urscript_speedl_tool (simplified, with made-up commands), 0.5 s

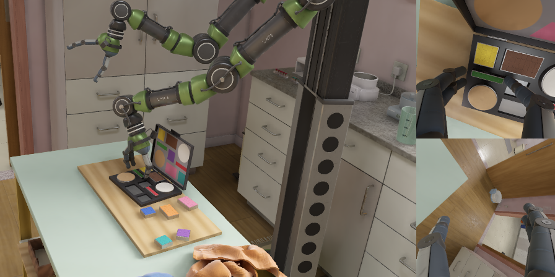R -413 531 1766, -76 64 -14, -65 -75 11, 126, tips 0 -75 146, 12 74 147, -12 74 147. L -173 825 1518, -1 99 16, 72 12 -68, 67, tips 0 42 145, 12 -41 147, -12 -41 147. Camera 871, 4 41 91, 100 -9 0

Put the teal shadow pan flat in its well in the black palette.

right: speedl(in_tool([0.000, 0.000, 0.000, 0.00, 0.00, 0.00]), a=5)
right: rq_move(0)
right: set_thumb([0.000, 0.000, 0.000])
right: set_index([0.000, 0.000, 0.000])
right: set_middle([0.000, 0.000, 0.000])
left: speedl(in_tool([-0.084, 0.118, -0.066, -0.06, -0.04, 0.19]), a=5)
left: rq_move(136)
left: set_thumb([0.000, -0.006, 0.000])
left: set_index([0.000, 0.003, 0.000])
left: set_middle([0.000, 0.004, 0.000])
